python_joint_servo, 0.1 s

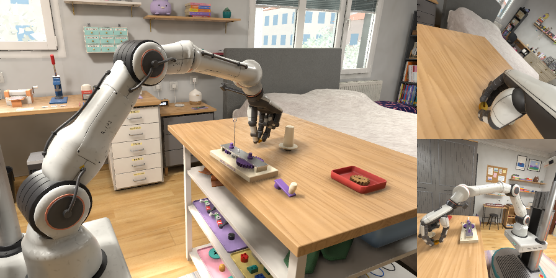R joints -17 34 69 -11 47 -16, 793 244 37, 0 -1 -100, 95 32 -1, 18, tips 21 45 177, 34 84 178, 9 83 178, -14 59 81, -31 59 73. Torso joints 290. Base. Camera 89 -616 393, 46 83 -32, 88 -48 0
arm.servo_j([-0.289, 0.596, 1.202, -0.185, 0.817, -0.271])
arm.gripper.move(0.018)
arm.move_thumb(0.021, 0.045, 0.177)
arm.move_index(0.034, 0.084, 0.178)
arm.move_middle(0.009, 0.083, 0.178)
arm.move_ring(-0.014, 0.059, 0.081)
arm.move_little(-0.031, 0.059, 0.073)
torso.move(0.290)
base.move(0.000, 0.000, 0.000)

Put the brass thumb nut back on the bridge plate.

arm.servo_j([-0.289, 0.595, 1.204, -0.185, 0.818, -0.272])
arm.gripper.move(0.003)
arm.move_thumb(0.023, 0.062, 0.172)
arm.move_index(0.033, 0.076, 0.175)
arm.move_middle(0.008, 0.075, 0.175)
arm.move_ring(-0.014, 0.061, 0.079)
arm.move_little(-0.030, 0.059, 0.073)
